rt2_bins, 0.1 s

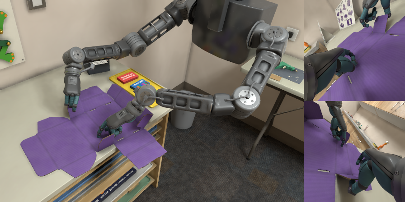R 743 -186 861, 24 12 -96, 49 84 23, 34, tips 15 13 109, 16 81 110, 6 44 74, -10 40 66. L 681 16 825, 7 -4 -100, -95 31 -8, 0, tips 33 -78 95, 29 -110 121, 6 -40 64, -10 -37 59. Base. Camera 1106 613 1577, -57 -55 -61, -73 67 8

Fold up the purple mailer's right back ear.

0 128 136 131 130 126 131 166 128 128 128 128 128 128 128 128 128 128 128 128 128 128 128 128 128 128 254 128 128 128 128 128 128 128 128 128 128 128 128 128 128 128
